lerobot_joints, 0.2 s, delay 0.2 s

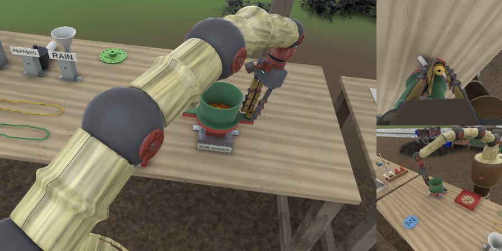R joints 36 63 11 40 6 76 29, 675 -438 117, -8 19 -98, -92 -38 0, 29. Torso joints 287. Camera -123 -202 829, 71 -3 -71, 1 -100 5
{"j1.pos": 36.4, "j2.pos": 62.8, "j3.pos": 11.0, "j4.pos": 39.8, "j5.pos": 6.2, "j6.pos": 76.4, "j7.pos": 28.9, "grip.pos": 22, "t1.pos": 287.2}

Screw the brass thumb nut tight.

{"j1.pos": 37.5, "j2.pos": 59.3, "j3.pos": 13.4, "j4.pos": 43.7, "j5.pos": 9.4, "j6.pos": 71.6, "j7.pos": 44.1, "grip.pos": 20, "t1.pos": 287.2}
